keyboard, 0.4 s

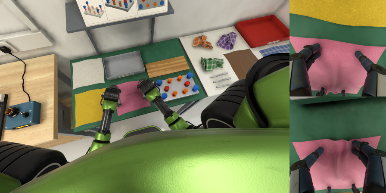R -4 812 348, 0 100 -1, 26 -1 -97, 72, tips 0 -45 145, 12 44 146, -12 44 146. L -196 812 299, 0 100 -1, -26 1 96, 88, tips 0 53 145, 12 -52 147, -12 -52 146. Base. Head -15 69. Camera 1630, 0 93 36, 100 0 0

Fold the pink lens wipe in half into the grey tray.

R> d1 f1 s1 x6 thumb 0 5 0 index 0 -3 0 middle 0 -4 0 L> f2 x5 thumb 0 -3 0 index 0 3 1 middle 0 4 0
